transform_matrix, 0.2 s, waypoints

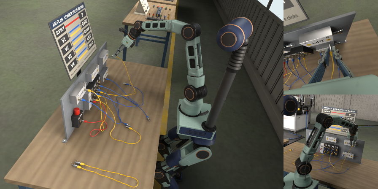R 601 -247 247, 56 -1 -83, 0 -100 1, 12. Base. Camera 274 1144 955, 6 -81 -59, -98 -15 11
matrix: 0.827 -0.002 0.562 0.601 0.003 -1.000 -0.007 -0.247 0.562 0.008 -0.827 0.247; gripper: 0.012
base: 0.000 0.000 0.000

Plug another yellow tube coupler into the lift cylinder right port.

matrix: 0.827 -0.002 0.562 0.611 0.003 -1.000 -0.007 -0.249 0.562 0.008 -0.827 0.247; gripper: 0.000
